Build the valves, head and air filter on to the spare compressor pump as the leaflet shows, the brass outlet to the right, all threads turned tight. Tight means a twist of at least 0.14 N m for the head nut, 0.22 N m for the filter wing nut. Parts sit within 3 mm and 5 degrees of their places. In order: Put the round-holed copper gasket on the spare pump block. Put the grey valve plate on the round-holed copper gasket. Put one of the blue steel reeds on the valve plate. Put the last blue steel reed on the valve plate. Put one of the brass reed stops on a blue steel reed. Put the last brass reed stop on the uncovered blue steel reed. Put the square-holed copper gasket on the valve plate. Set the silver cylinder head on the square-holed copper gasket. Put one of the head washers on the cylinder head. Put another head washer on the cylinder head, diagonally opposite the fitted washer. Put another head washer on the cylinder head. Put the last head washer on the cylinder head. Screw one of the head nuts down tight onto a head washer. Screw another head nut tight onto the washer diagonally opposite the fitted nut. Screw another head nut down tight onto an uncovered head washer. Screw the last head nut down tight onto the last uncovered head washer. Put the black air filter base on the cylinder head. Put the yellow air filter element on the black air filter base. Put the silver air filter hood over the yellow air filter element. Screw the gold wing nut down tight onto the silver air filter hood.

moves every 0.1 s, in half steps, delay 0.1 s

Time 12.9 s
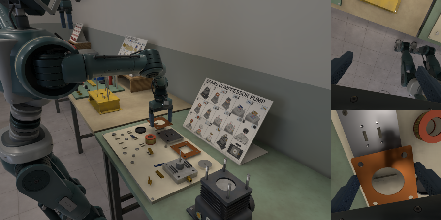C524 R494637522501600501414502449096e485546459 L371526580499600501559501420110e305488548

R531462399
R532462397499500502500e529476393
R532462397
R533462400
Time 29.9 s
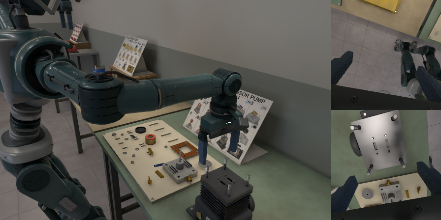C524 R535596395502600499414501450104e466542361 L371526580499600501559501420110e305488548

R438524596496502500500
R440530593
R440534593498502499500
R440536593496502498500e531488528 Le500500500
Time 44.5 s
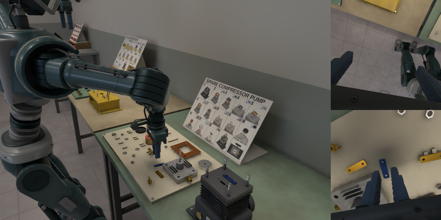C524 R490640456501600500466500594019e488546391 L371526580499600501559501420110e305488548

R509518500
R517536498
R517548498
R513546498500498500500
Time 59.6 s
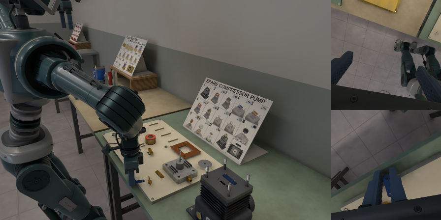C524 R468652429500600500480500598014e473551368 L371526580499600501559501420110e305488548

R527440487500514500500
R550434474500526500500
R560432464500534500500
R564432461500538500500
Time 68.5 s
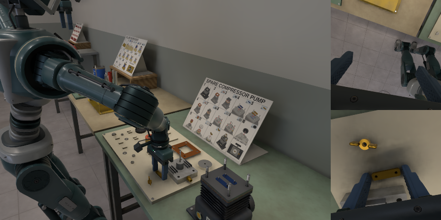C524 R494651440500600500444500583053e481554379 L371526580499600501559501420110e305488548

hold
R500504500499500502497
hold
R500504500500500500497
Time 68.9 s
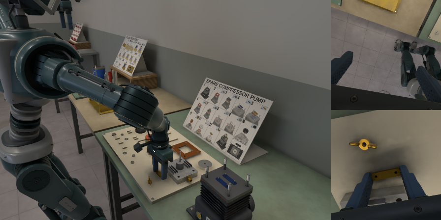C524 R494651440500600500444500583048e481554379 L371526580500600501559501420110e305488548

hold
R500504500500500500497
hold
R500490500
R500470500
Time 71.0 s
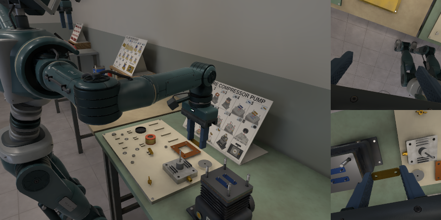C524 R523596409500600501447499585047e465542360 L371526580499600501559501420110e305488548

R577504419499502497500
R573512423
R556528441498502499500
R530546469
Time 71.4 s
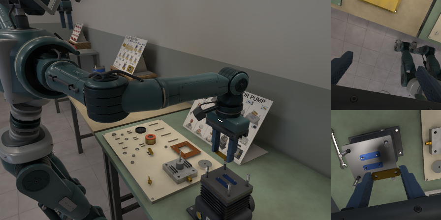C524 R539596392500600501448499586047e469542364 L371526580500600501559501420110e305488548

R509552491e506498506 Le500500500
R501548498
R502532501499500497500
hold
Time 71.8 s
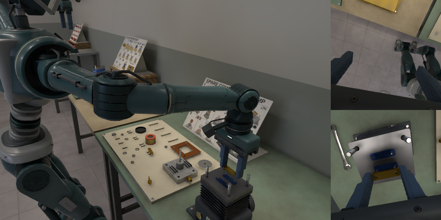C524 R545606386500600501449500586047e472543366 L371526580499600501559501420110e305488548

hold
hold
R499506502501500498500
R500512500502500496500
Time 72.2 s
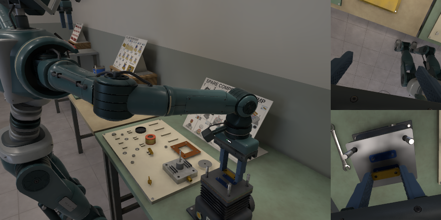C524 R545608386501600500449500586047e472543366 L371526580499600501559501420110e305488548

R500514500502500496500
R500512500
R500510500
R500510500
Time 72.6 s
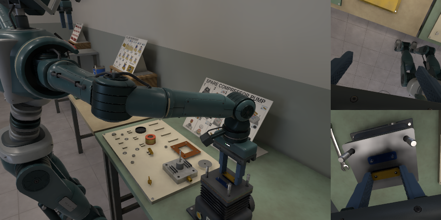C524 R545611386503600501449500586047e471543365 L371526580499600501559501420110e305488548

hold
hold
hold
R500502500500500500505
hold
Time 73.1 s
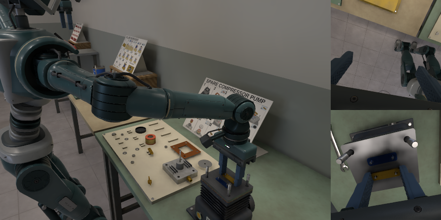C524 R545612386503600501449500586047e471543366 L371526580499600501559501420110e305488548

hold
hold
R500488500
R500466500
R496440507
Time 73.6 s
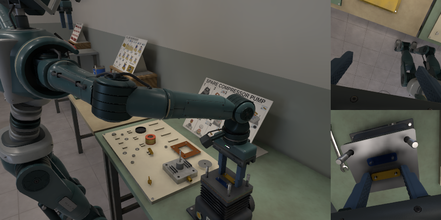C524 R545611386503600501449500586052e471543366 L371526580499600501559501420110e305488548

R488420519
R474424541500502500500
R454450566501504503500
R442482584499504502500
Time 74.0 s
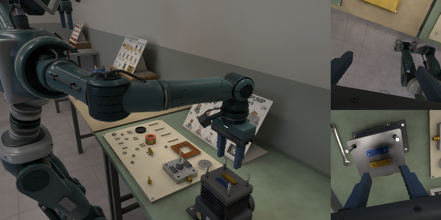C524 R542597390503600501449500586052e469542363 L371526580499600501559501420110e305488548

R435504592499504502500
R435522592501504503500
R436532591501506503500
R436538591
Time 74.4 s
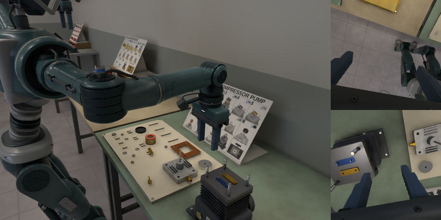C524 R529596408503600501452501588052e467542362 L371526580499600501559501420110e305488548

R437540589499504502500
R438542587501504503500
R437542589501506503500
R438540587e536502535
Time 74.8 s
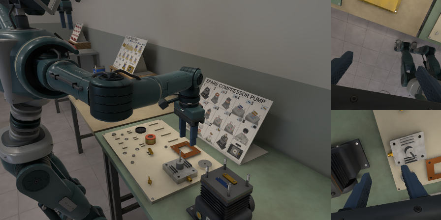C524 R516604427502600500455500589052e471543365 L371526580499600501559501420110e305488548

R440540588500504500500e541500542
R440540588500504500500
R439540585500504500500
R439540585499504502500
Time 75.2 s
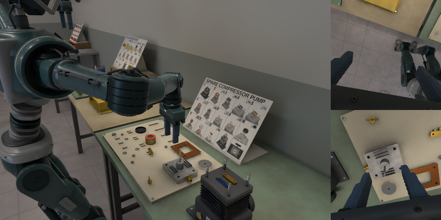C524 R503613445502600500458500591052e479544374 L371526580499600501559501420110e305488548

R441540586499506502500
R440542588
R439542585500504500500
R445548577500504500500e529522586
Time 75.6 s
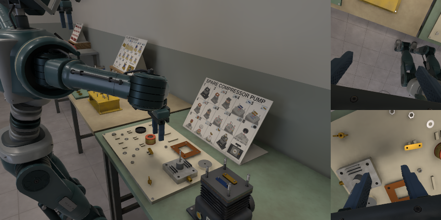C524 R490621463501600500461501592052e488548390 L371526580499600501559501420110e305488548

R457562563502506501500
R471564541
R485556519500502500500
R497536505
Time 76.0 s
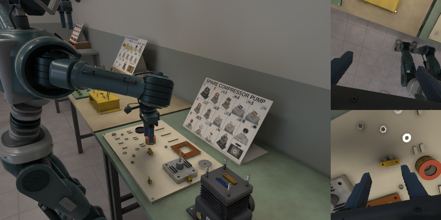C524 R481632476500600500464500593052e492554405 L371526581499600501559501420110e305488548

R500516500
hold
hold
R507518504502502501504
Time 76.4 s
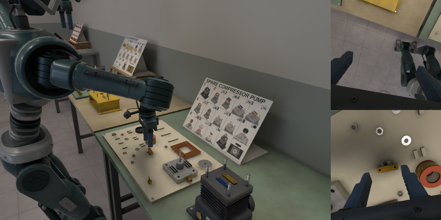C524 R480638477500600500464500593052e492556407 L371526580499600501559501420110e305488548

R514536507
R512546507500500500500
R509542505
R503534499
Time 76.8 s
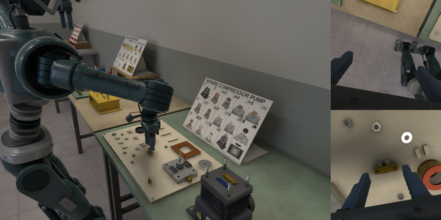C524 R482643478500600500465500594056e492559409 L371526580499600501559501420110e305488548

R500522500
R500510500
hold
hold
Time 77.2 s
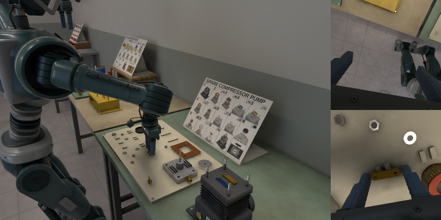C524 R482649478500600500465500594056e491562410 L371526580499600501559501420110e305488548

R500500500500500500497
hold
R500500500500500500497
hold
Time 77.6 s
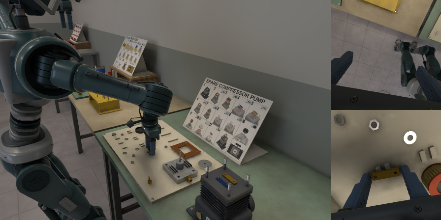C524 R483649478500600500465500594053e491562410 L371526580499600501559501420110e305488548

R500500500500500500497
hold
R500500500500500500497
hold
R500496500
R500478500500500500497
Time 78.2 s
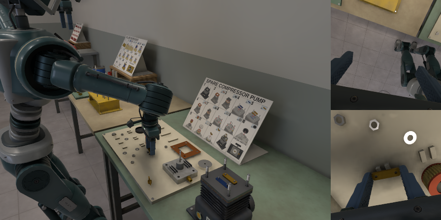C524 R482649478500600500465500593048e491562410 L371526580499600501559501420110e305488548

R501454498
R506424494
R511404483e503450465
R520398467500498500500e498444449
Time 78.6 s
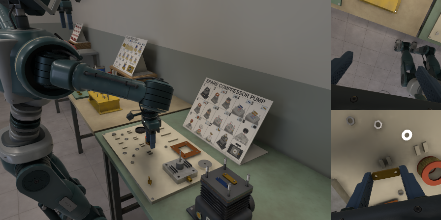C524 R483637477500600500465500593047e492558407 L371526580499600501559501420110e305488548

R528406451e489452435
R536420436499496502500e479462423
R543434423499496502500e471468419
R550450414500496500500e463472412
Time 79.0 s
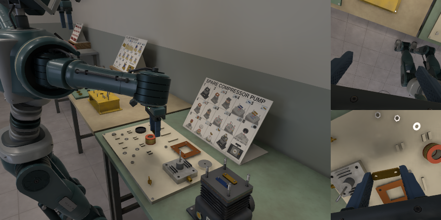C524 R490619466500600500462500593047e490548394 L371526580499600501559501420110e305488548

R554462406500496500500
R553468404500494500500
R555468405500494500500
R555470405500494500500
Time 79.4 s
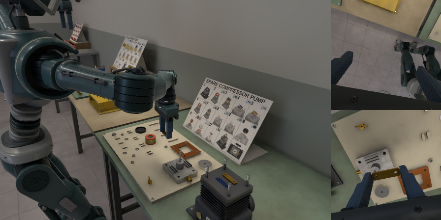C524 R501610447501600501459500591047e481544377 L371526580500600501559501420110e305488548

R555470405
R555470405500496500500
R557468406500494500500
R555468405500494500500
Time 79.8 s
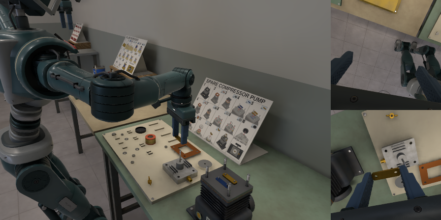C524 R513604427500600501456499590047e471543365 L371526580499600501559501420110e305488548

R555470405498494499500
R555472405
R557476406500496500500
R559482402500494500500
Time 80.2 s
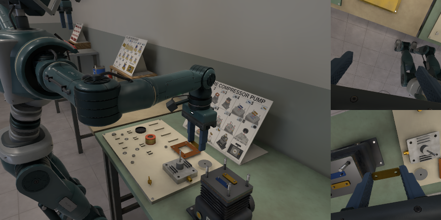C524 R525598407500600501453500588047e465543360 L371526580499600501559501420110e305488548

R557492401498494499500
R553506408499496497500
R547520421499496497500
R529536450
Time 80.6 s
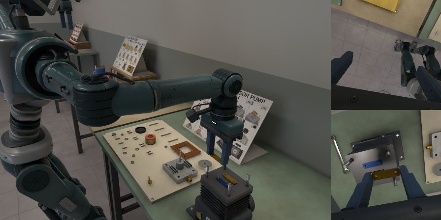C524 R535596390500600501450499587047e465543360 L371526580499600501559501420110e305488548

R513550480
R504550497
R500540500
R499524502
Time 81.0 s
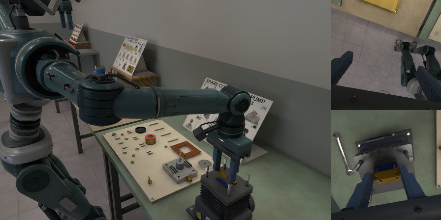C524 R539606383501600501449500586047e466543361 L371526580499600501559501420110e305488548

R499510502500500500500
hold
hold
R501504498
R501510498501500498500
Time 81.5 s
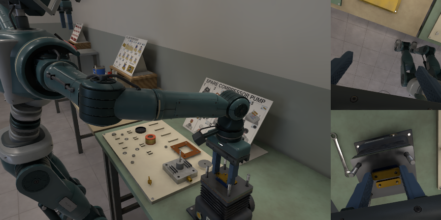C524 R539608383501600501449500586047e466543361 L371526580499600501559501420110e305488548

R501512498
R500512500
R500512500
R500510500
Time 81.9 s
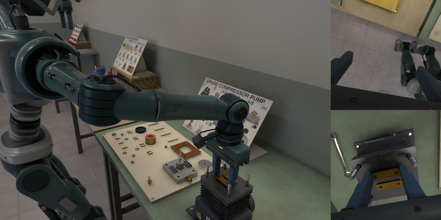C524 R539611383501600501449500586047e466543361 L371526580499600501559501420110e305488548

R500506500
hold
hold
R500502500500500500540
R500502500500500500540
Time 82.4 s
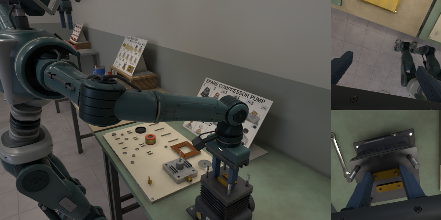C524 R539612383502600501449500586047e466543361 L371526580499600501559501420110e305488548

R500502500500500500540
R499502502500500500540
R499500502500500500539
hold
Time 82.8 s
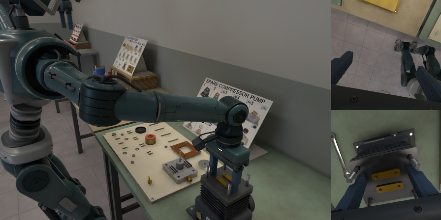C524 R539612383502600501449500586075e466543361 L371526580499600501559501420110e305488548

hold
hold
hold
hold
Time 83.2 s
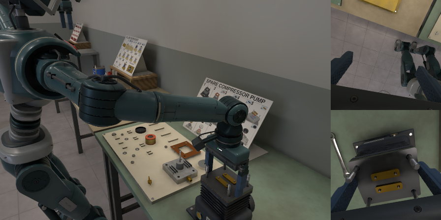C524 R539612383502600501449500586105e466543361 L371526580499600501559501420110e305488548

R500496500
R500478500
R501454503
R499428515500494500500
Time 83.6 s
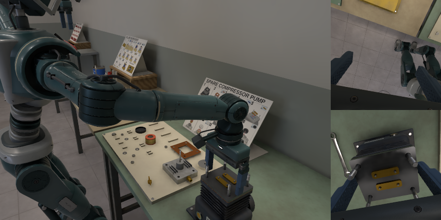C524 R539609383502600501449500586105e466543361 L371526580499600501559501420110e305488548

R496416534500486500500
R490434562499474502500
R486466586499466502500
R484496598499462502500
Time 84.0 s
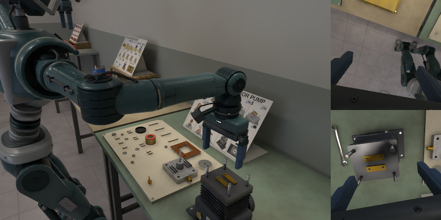C524 R537595392501600501438500579105e466542361 L371526580499600501559501420110e305488548

R482512597500460500500e525496522
R483524593500460500500e525494525
R484530591502460501500e530496529 Le497496501
R485536592502460501500e531500535 Le500502500
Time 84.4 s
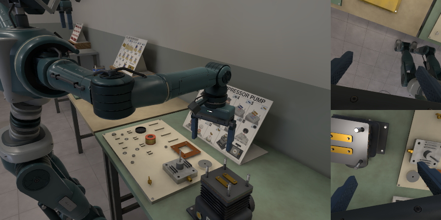C524 R534597412501600500419501558105e471542365 L371526580499600501559501420110e305487548

R485538592500460500500
R484540589500460500500
R484540589500460500500
R485538587500462500500
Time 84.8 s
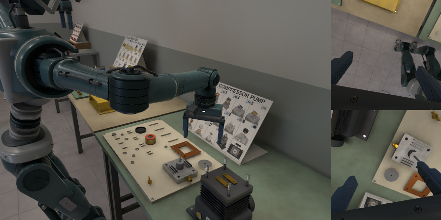C524 R530605431501600500405501532105e478542373 L371526580499600501559501420110e305488548

R484540589500460500500
R484540589500460500500e534508559
R486540590500460500500e533508565
R486538590502462501500e532510571
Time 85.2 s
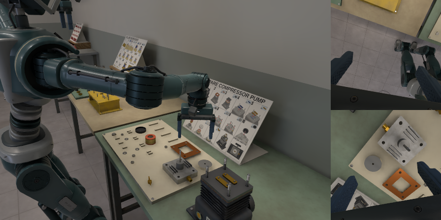C524 R527614450501600500400501504105e486545385 L371526580499600501559501420110e305488548

R484540589502462501500
R485540587500460500500
R487540588500460500500
R486542586500460500500
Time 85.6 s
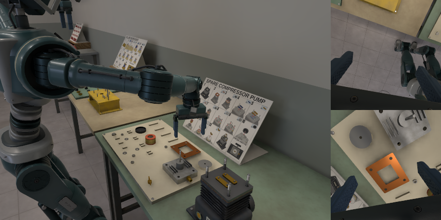C524 R524622468500600500403500475105e491547400 L371526580499600501559501420110e305488548

R487542577500462500500
R492542550500470500500
R497538523500478500500
R499524506
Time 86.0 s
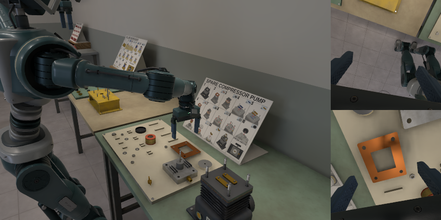C524 R521631482500600499412499453105e493552415 L371526581499600501559501420110e305488548

R499510502503496499500
R500502500
hold
R500502500
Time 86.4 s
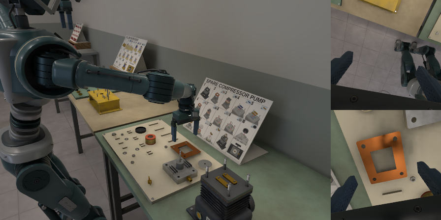C524 R521633482500600500414500449105e493554416 L371526580499600501559501420110e305488548

R503518499
R504536500
R506550501501498498500
R504554500
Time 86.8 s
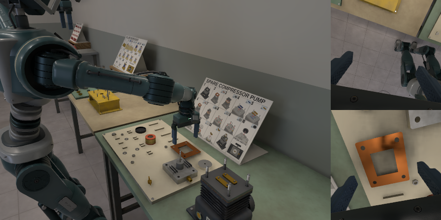C524 R521637482500600500414500450105e493556417 L371526580499600501559501420110e305488548

R503548499
R500538500
R500528500
R500520500
